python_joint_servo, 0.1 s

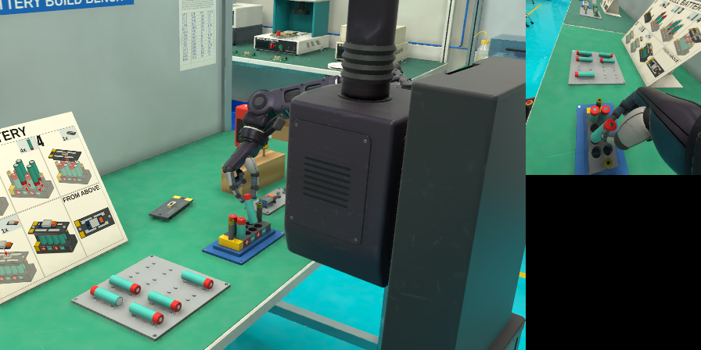R joints 90 61 -107 85 129 -66 -43, 445 -247 106, -42 6 -91, 46 87 -15, 6, tips 13 26 104, 14 52 105, 6 38 53, -8 35 48, -18 35 43. Torso joints 651. Base. Camera -317 674 605, 58 -74 -35, -78 -62 3
arm.servo_j([1.575, 1.070, -1.876, 1.481, 2.250, -1.152, -0.749])
arm.gripper.move(0.006)
arm.move_thumb(0.013, 0.026, 0.104)
arm.move_index(0.014, 0.052, 0.105)
arm.move_middle(0.006, 0.038, 0.053)
arm.move_ring(-0.008, 0.035, 0.048)
arm.move_little(-0.018, 0.035, 0.043)
torso.move(0.651)
base.move(0.000, 0.000, 0.000)

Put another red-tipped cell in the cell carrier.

arm.servo_j([1.580, 1.056, -1.923, 1.470, 2.271, -1.118, -0.779])
arm.gripper.move(0.000)
arm.move_thumb(0.014, 0.035, 0.102)
arm.move_index(0.015, 0.043, 0.102)
arm.move_ring(-0.008, 0.035, 0.047)
torso.move(0.649)
